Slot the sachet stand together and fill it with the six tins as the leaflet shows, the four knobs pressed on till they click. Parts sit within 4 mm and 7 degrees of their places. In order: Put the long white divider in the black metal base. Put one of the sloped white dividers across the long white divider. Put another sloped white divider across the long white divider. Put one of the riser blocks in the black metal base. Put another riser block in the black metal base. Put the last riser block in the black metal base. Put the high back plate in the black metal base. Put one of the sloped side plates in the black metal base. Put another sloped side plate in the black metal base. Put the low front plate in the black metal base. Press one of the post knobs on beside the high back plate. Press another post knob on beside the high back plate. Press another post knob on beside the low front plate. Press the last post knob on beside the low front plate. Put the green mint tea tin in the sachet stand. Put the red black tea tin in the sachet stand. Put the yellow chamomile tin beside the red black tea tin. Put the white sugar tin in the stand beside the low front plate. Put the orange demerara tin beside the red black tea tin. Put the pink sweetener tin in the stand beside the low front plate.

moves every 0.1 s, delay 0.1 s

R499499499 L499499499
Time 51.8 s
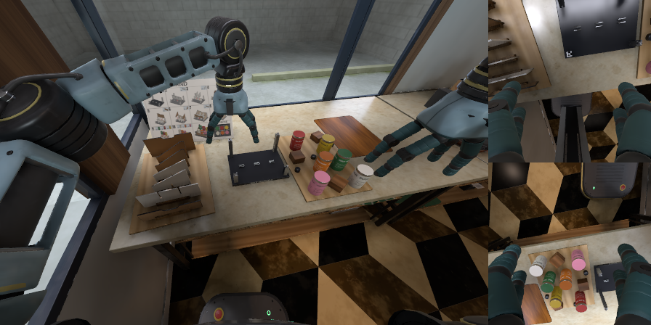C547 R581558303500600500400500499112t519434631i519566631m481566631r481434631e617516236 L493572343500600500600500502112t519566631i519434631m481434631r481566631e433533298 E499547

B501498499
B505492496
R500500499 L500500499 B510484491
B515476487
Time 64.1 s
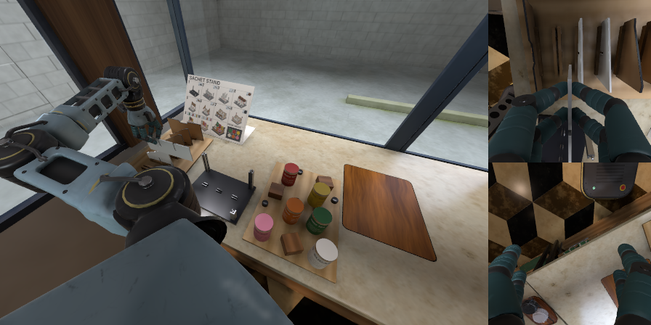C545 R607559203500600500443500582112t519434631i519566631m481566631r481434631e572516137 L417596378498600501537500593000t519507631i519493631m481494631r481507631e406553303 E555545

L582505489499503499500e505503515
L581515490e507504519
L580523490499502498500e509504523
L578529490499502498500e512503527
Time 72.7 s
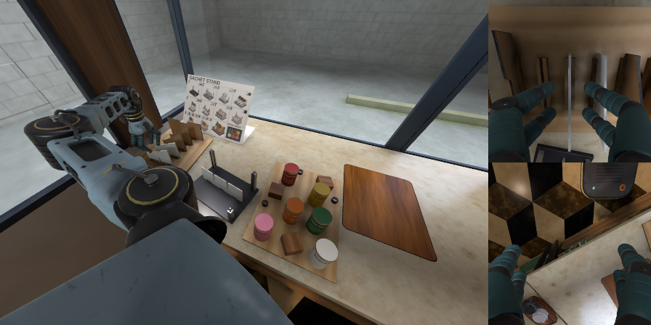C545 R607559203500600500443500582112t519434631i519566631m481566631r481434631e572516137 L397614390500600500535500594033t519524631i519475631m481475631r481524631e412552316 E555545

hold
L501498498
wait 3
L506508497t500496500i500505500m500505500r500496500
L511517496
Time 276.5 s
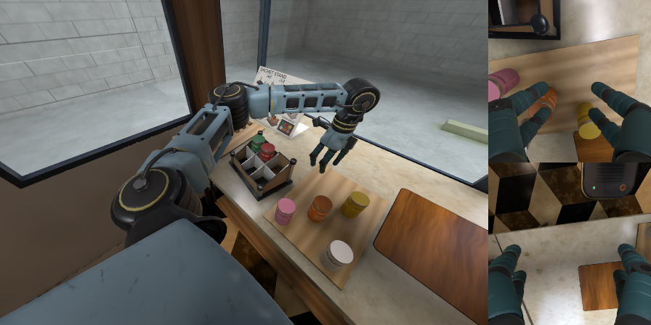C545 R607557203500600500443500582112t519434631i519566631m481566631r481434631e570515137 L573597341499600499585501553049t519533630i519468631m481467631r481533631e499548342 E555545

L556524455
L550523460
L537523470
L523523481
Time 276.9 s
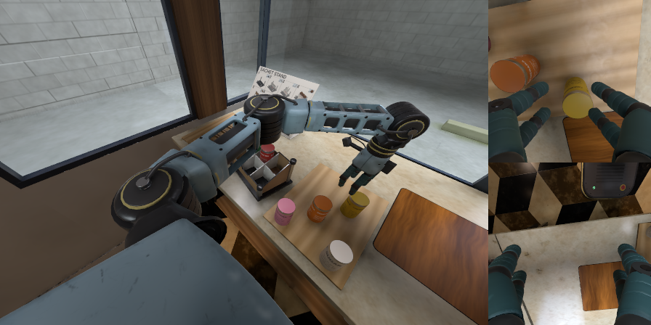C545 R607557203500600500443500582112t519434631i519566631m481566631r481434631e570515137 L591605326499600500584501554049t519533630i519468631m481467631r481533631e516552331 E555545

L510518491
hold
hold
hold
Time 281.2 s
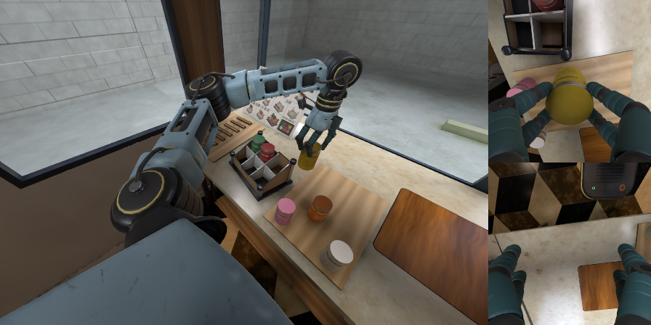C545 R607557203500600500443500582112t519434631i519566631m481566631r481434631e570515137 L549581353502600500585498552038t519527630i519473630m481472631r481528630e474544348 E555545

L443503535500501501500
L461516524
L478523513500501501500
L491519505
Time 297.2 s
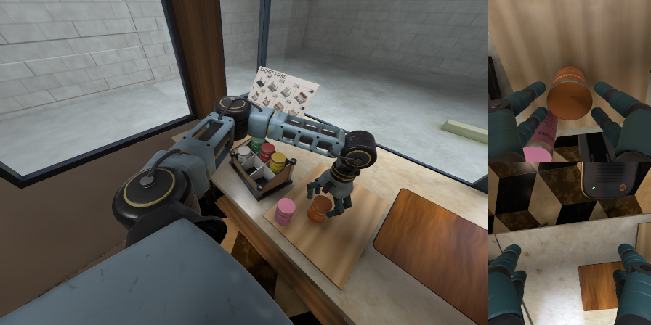C545 R607557203500600500443500582112t519434631i519566631m481566631r481434631e570515137 L564616319500600499554499416058t519537631i519463631m481462631r481537631e492556345 E555545

hold
hold
Lt500488500i500512500m500512500r500488500
hold
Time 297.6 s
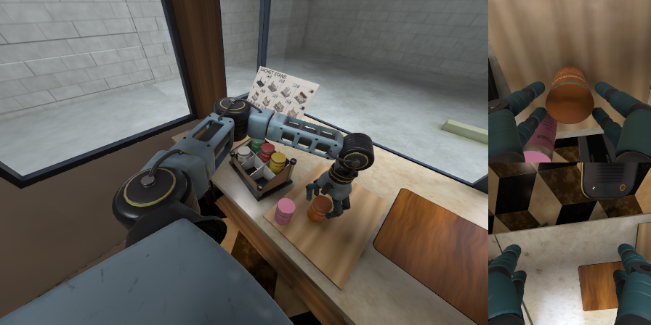C545 R607557203500600500443500582112t519434631i519566631m481566631r481434631e570515137 L564617319500600499554499416055t519535631i519464631m481464631r481536631e492556345 E555545

Lt500499500i500502500m500502500r500498500
Lt500497499i500507499m500507499r500493498
Lt500492498i500514497m500513497r500487497
Lt500485496i500522494m500522494r500479494
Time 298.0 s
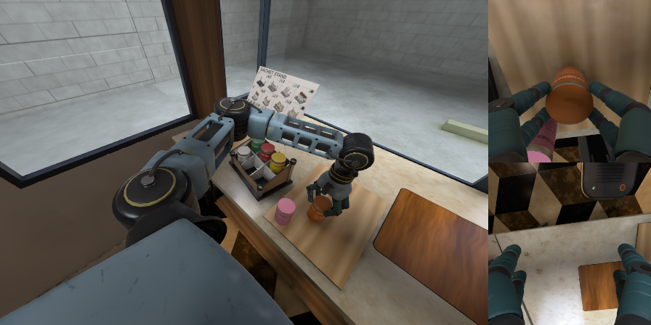C545 R607557203500600500443500582112t519434631i519566631m481566631r481434631e570515137 L564617319500600499554499416040t519529631i519472631m481472631r481528631e492556345 E555545

Lm500519495
Lr500481494
Lt499489498
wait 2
L496486503
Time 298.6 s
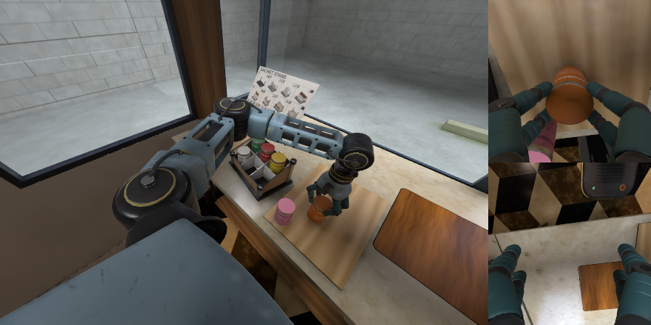C545 R607557203500600500443500582112t519434631i519566631m481566631r481434631e570515137 L564617319500600499554499416038t519527630i519473631m481473631r481527631e492556345 E555545

L491471507
L479456518
L467448528
L457442537
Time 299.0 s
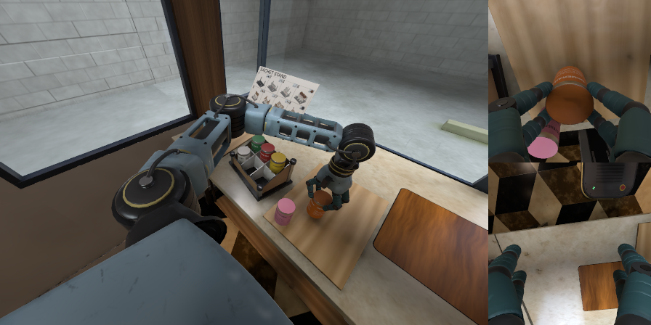C545 R607557203500600500443500582112t519434631i519566631m481566631r481434631e570515137 L560607323501600499554499416038t519527630i519473631m481473631r481527631e485552347 E555545

L451440542500501501500
L448442546
L445447548
L440459552500501501500
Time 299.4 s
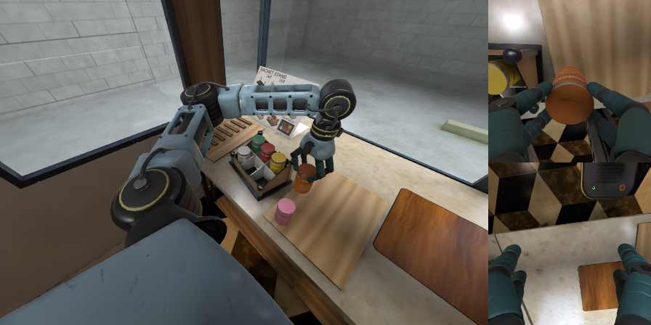C545 R607557203500600500443500582112t519434631i519566631m481566631r481434631e570515137 L545588337501600499553499415038t519527630i519473631m481473631r481527631e468548349 E555545

L436472555
L433487558500502501500
L434501558
L442521550
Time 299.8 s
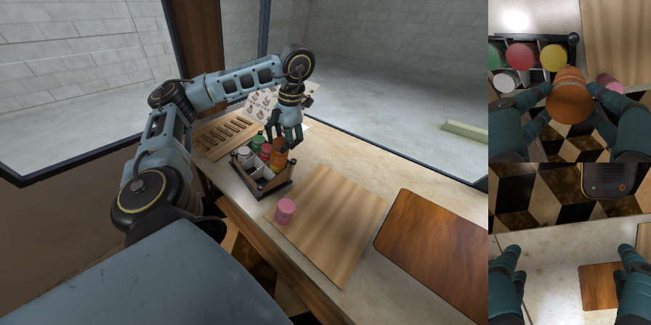C545 R607557203500600500443500582112t519434631i519566631m481566631r481434631e571515137 L524580355501600499552499414038t519527630i519473631m481473631r481527631e450549346 E555545

L453538539500501501500
L470544524
L484539512
L493526504
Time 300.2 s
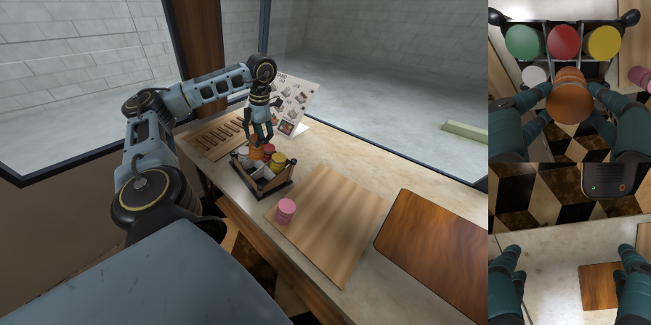C545 R607557203500600500443500582112t519434631i519566631m481566631r481434631e571515137 L510591368501600498551498414038t519527630i519473631m481473631r481527631e440552342 E555545

hold
L499504499
hold
hold
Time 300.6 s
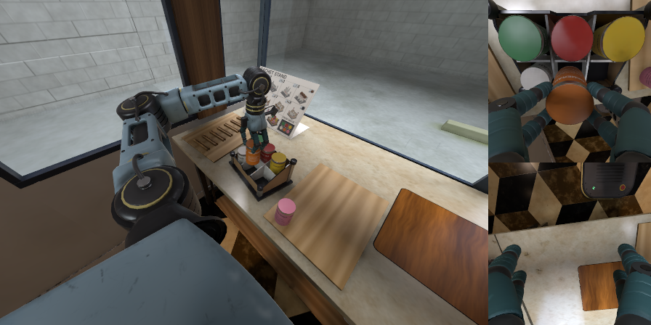C545 R607557203500600500443500582112t519434631i519566631m481566631r481434631e571515137 L509596368500600499551499414038t519527630i519473631m481473631r481527631e439553341 E555545

hold
hold
hold
L500499498
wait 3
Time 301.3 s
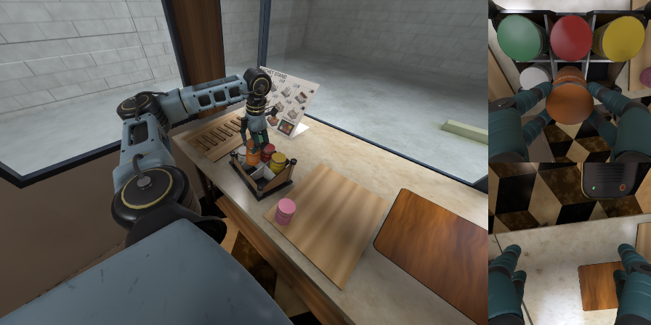C545 R607557203500600500443500582112t519434631i519566631m481566631r481434631e571515137 L510596368500600499551499414038t519527630i519473631m481473631r481527631e439553341 E555545

L500511498
L500525498500499501500
L500536498
L499541498
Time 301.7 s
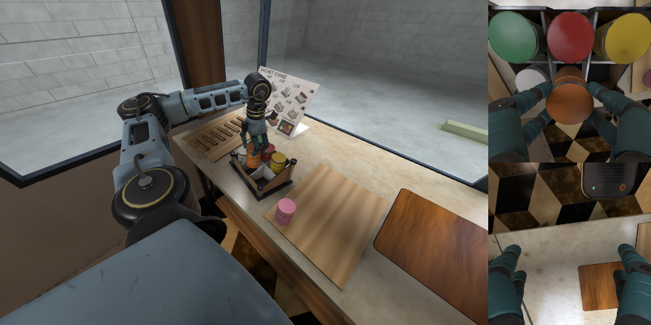C545 R607557203500600500443500582112t519434631i519566631m481566631r481434631e571515137 L510603368499600499551499414038t519527630i519473631m481473631r481527631e439553341 E555545

L499540498
L499535499
L499523499
hold
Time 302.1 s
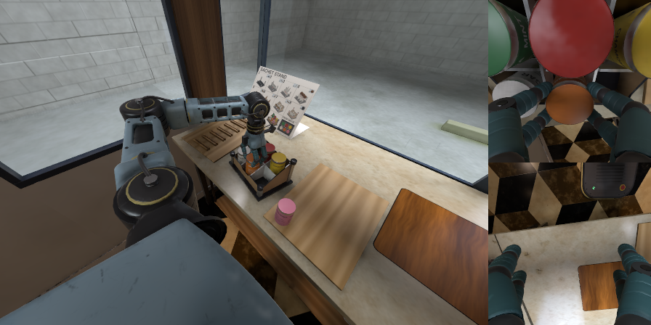C545 R607557203500600500443500582112t519434631i519566631m481566631r481434631e571515137 L510615368499600499552499414038t519527630i519473631m481473631r481527631e439555341 E555545

hold
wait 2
L499500499t500494499i500510498m500509498r500491498
L500501499t500501500i500499500m500499500r500499500
Lt500502500i500498500m500498500r500502500
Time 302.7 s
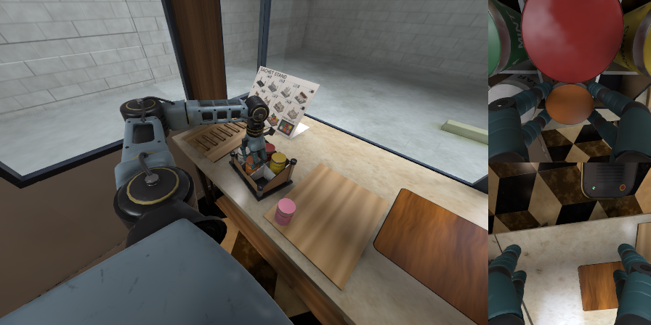C545 R607557203500600500443500582112t519434631i519566631m481566631r481434631e571515137 L510616368499600499552499414039t519528631i519472631m481472631r481528631e439555341 E555545

L500499499t500504500i500496500m500496500r500504500
L500487499
L502473495
L510468478
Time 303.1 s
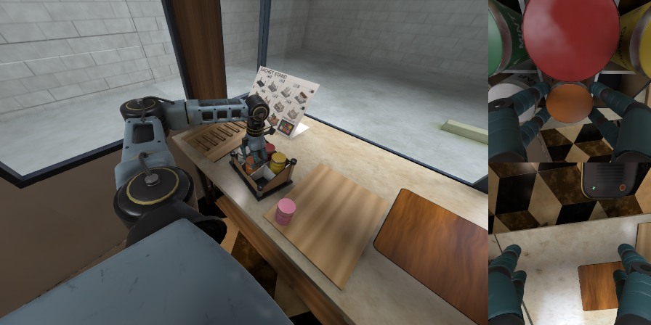C545 R607557203500600500443500582112t519434631i519566631m481566631r481434631e571515137 L510613367499600499552499414046t519531631i519469631m481469631r481531631e439554341 E555545

L520472457t500501500i500499500m500499500r500501500
L529484439500499500500i500499500r500501500
Re500500499 L534494428t500501500i500498500m500499500e523496511
L537500422500498500500m500499500r500501500
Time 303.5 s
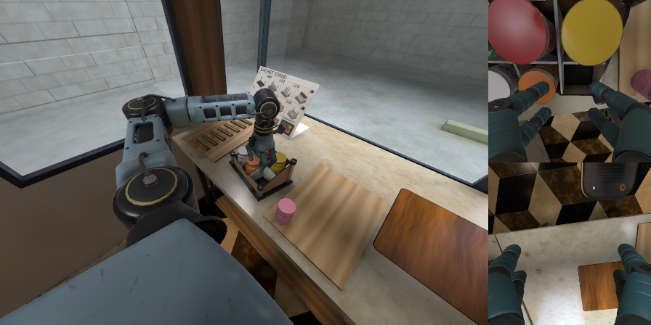C545 R607557203500600500443500582112t519434631i519566631m481566631r481434631e571515137 L518606351499600500552500415048t519532630i519468631m481468631r481532631e443554343 E555545

L537502421
L535502423
L532504430499499499500
L524509446
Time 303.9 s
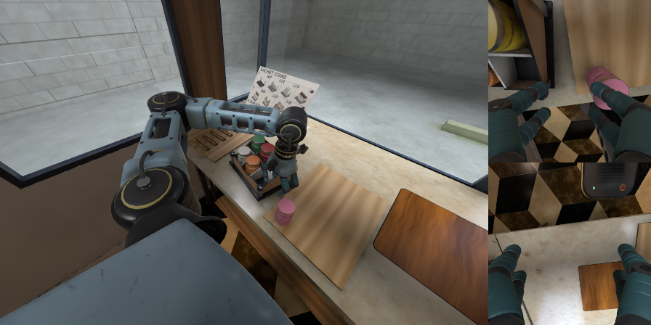C545 R607557203500600500443500582112t519434631i519566631m481566631r481434631e571515137 L530607326499600501553501415049t519533630i519467631m481468631r481533631e458553348 E555545

L515515464
L508513480
hold
hold
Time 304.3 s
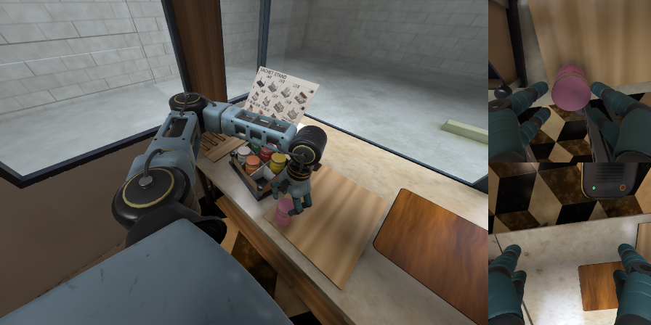C545 R607557203500600500443500582112t519434631i519566631m481566631r481434631e570515137 L534611317500600500554500416049t519533630i519467631m481467631r481533631e465554349 E555545

hold
hold
hold
L498511500t500506500i500495500m500494500r500506500
L498521500
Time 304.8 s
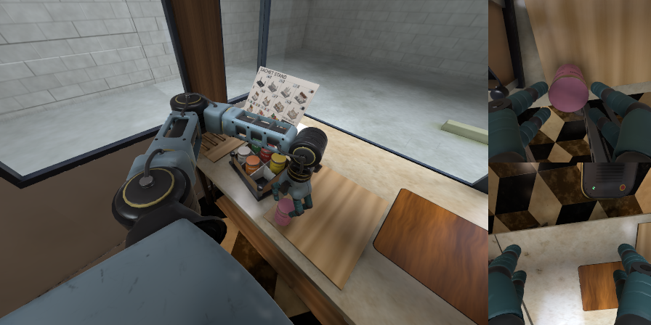C545 R607557203500600500443500582112t519434631i519566631m481566631r481434631e571515137 L535612316500600499554500416051t519534631i519466631m481467631r481533631e465555349 E555545

L498520500501500500500
hold
hold
hold
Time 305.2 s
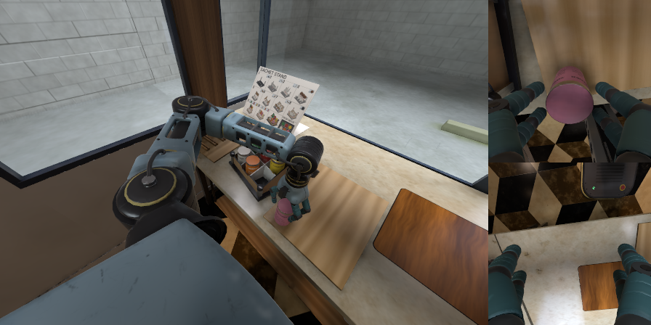C545 R607557203500600500443500582112t519434631i519566631m481566631r481434631e570515137 L534617316500600500554500416060t519538630i519462631m481462631r481538631e465556349 E555545

hold
L499500500
hold
hold
L499500501
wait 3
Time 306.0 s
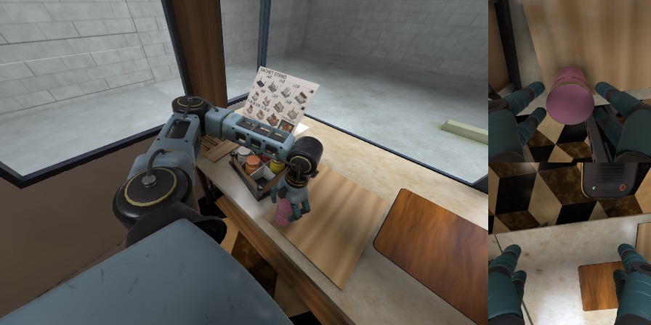C545 R607557203500600500443500582112t519434631i519566631m481566631r481434631e571515137 L534617317500600500554500416060t519538630i519462631m481462631r481538631e465556349 E555545

Lt500494500i500506500m500506500r500494500
Lt500488500i500512500m500512500r500488500
Lt500491501i500508501m500508501r500491501
Lt500496500i500506500m500506500r500494500
Lt500493498i500513497m500513497r500487497
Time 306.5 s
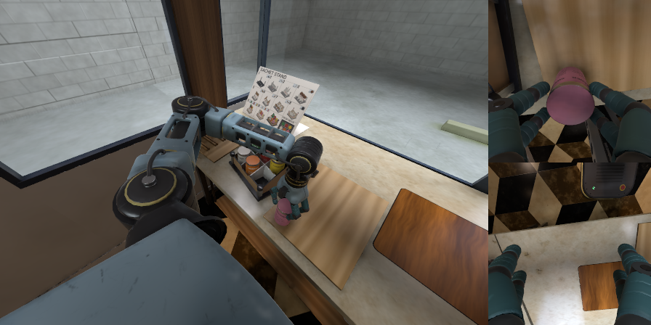C545 R607557203500600500443500582112t519434631i519566631m481566631r481434631e571515137 L534617317500600500554500416042t519529631i519471631m481470631r481530631e465556349 E555545

Lt500488496i500520494m500521494r500480494
Lt500488497
Lr500481495
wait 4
L499499499
hold
hold
L497486502
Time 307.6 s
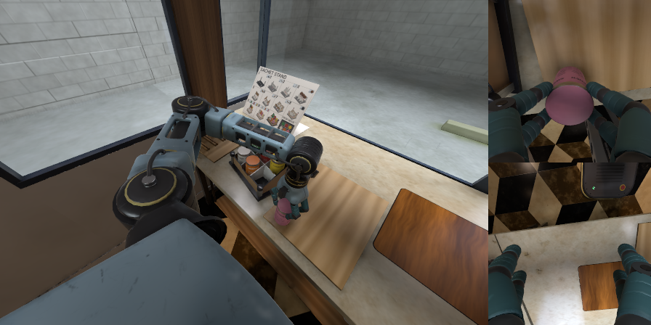C545 R607557203500600500443500582112t519434631i519566631m481566631r481434631e570515137 L534617317500600500554500416037t519527630i519473630m481472631r481528630e465556349 E555545

L495472508
L489459523
L483452538500501500500
L476451552
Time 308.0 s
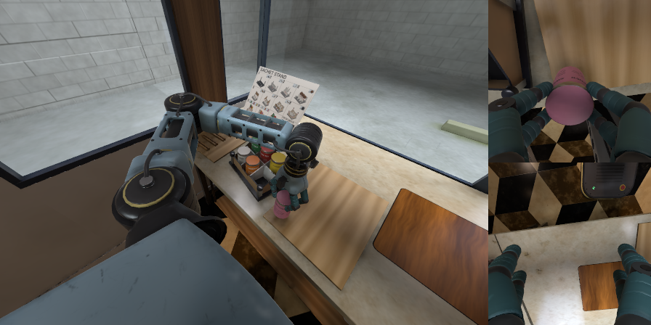C545 R607557203500600500443500582112t519434631i519566631m481566631r481434631e570515137 L531606323500600500554500416037t519527630i519473630m481472631r481528630e459553348 E555545

L472455561500502500500
L470468565500502501500
L470483564500502501500
L476497552
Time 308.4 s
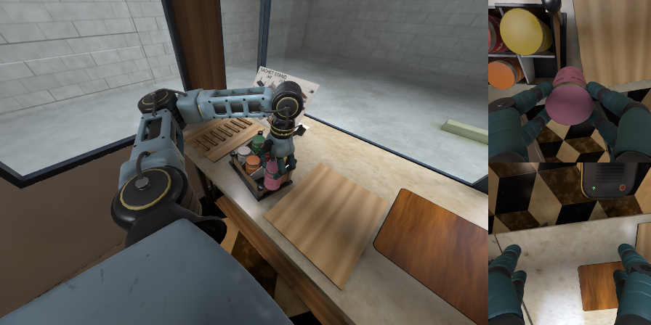C545 R607557203500600500443500582112t519434631i519566631m481566631r481434631e571515137 L523594344501600499552499414037t519527630i519473630m481472631r481528630e447552345 E555545

L482507537501501501500
L489508521
hold
L498501503
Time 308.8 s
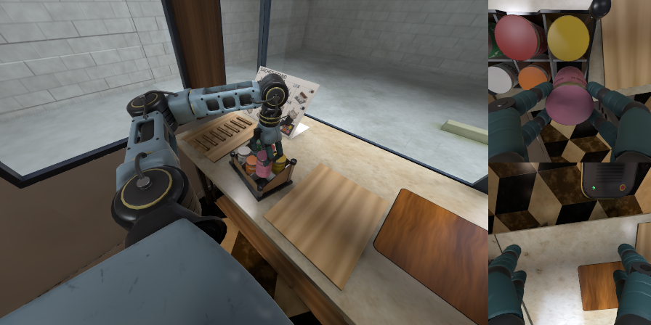C545 R607557203500600500443500582112t519434631i519566631m481566631r481434631e571515137 L518596353500600500551500414037t519527630i519473630m481472631r481528630e443553343 E555545

hold
hold
hold
L500512499
L500525498500500501500
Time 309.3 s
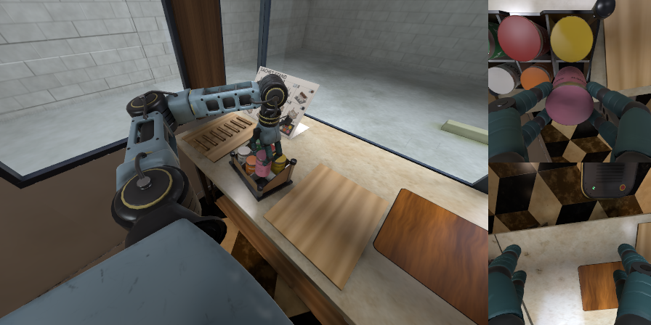C545 R607557203500600500443500582112t519434631i519566631m481566631r481434631e571515137 L518597354500600500551500414037t519527630i519473630m481472631r481528630e443553343 E555545

L500537498
L499541498
L499541498
L499535499
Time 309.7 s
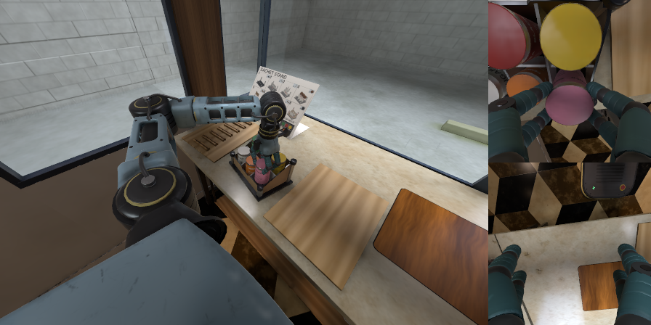C545 R607557203500600500443500582112t519434631i519566631m481566631r481434631e571515137 L519611353498600500551501414037t519527630i519473630m481472631r481528630e444555343 E555545

L499524499
hold
hold
hold
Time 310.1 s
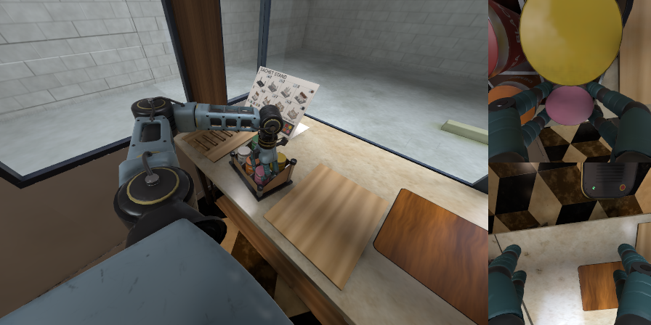C545 R607557203500600500443500582112t519434631i519566631m481566631r481434631e571515137 L519616353499600500551501414037t519527630i519473630m481472631r481528630e444555343 E555545

hold
L499501499t499493499i500513497m500514497r500485497
L499502499t500498500i500505499m500505499r500495499
Lt500501500i500499500m500499500r500501500
L499500499t500503500i500497500m500497500r500503500
L500488499t500504500i500497500m500496500r500504500
L502473497
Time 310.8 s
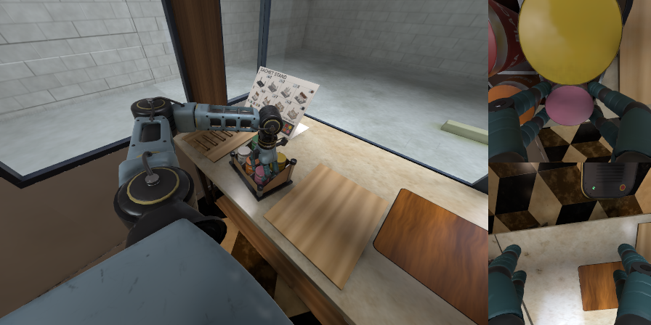C545 R607557203500600500443500582112t519434631i519566631m481566631r481434631e571515137 L518616353499600500551501414044t519530630i519470630m481469631r481531631e443555343 E555545

Re500500500 L511455490i500498500r500501500e509490504
L520444482500500499500
L526439477t500501500i500498500r500501500
L528441475
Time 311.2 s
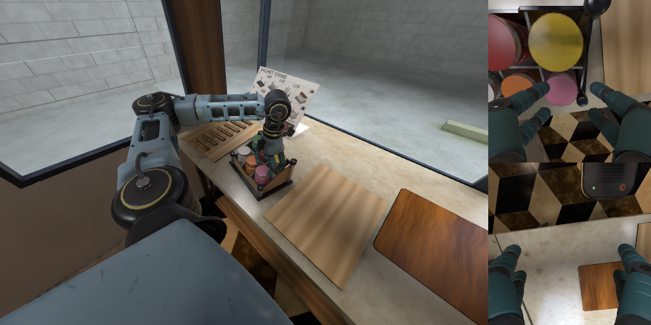C545 R607557203500600500443500582112t519434631i519566631m481566631r481434631e571515137 L524599349500600500551500414047t519532630i519468630m481467631r481532631e448552345 E555545

L524450478t500501501i500499501
L518462482i500499501
L511476488t499501501
hold
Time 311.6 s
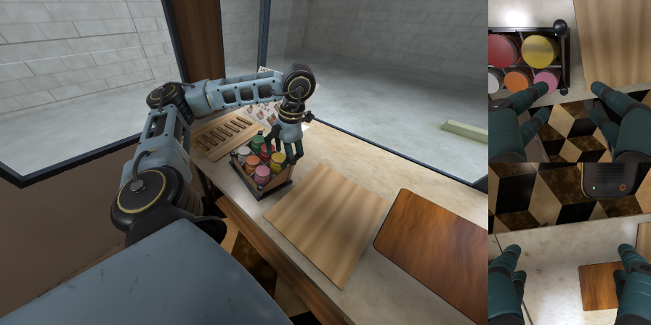C545 R607557203500600500443500582112t519434631i519566631m481566631r481434631e570515137 L531585343500600500551500414050t519533631i519467631m481467631r481533631e456548347 E555545

hold
hold
hold
hold
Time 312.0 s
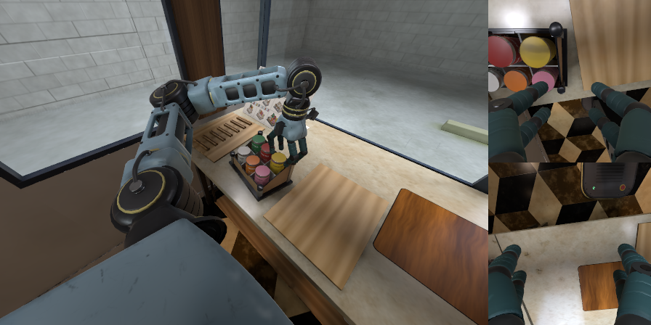C545 R607557203500600500443500582112t519434631i519566631m481566631r481434631e571515137 L531584342500600500551500414050t518533631i519467631m481467631r481533631e457548347 E555545

hold
hold
hold
hold
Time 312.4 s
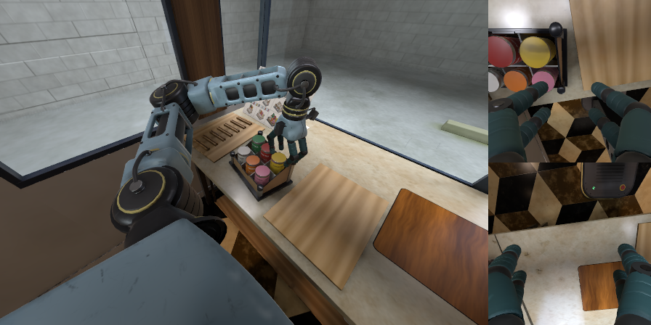C545 R607557203500600500443500582112t519434631i519566631m481566631r481434631e571515137 L531584342500600500551500414050t518533631i519467631m481467631r481533631e457548347 E555545

hold
hold
hold
hold
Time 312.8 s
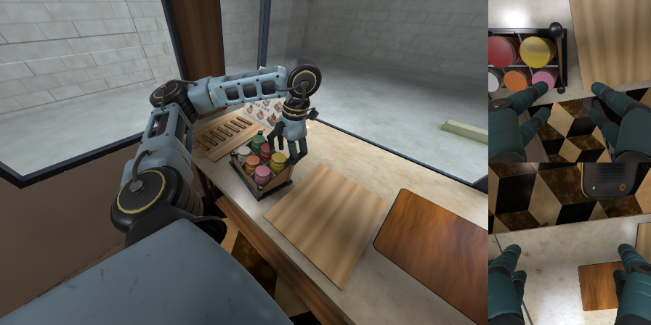C545 R607557203500600500443500582112t519434631i519566631m481566631r481434631e571515137 L531585342500600500551500414050t518533631i519467631m481467631r481533631e457548347 E555545

done
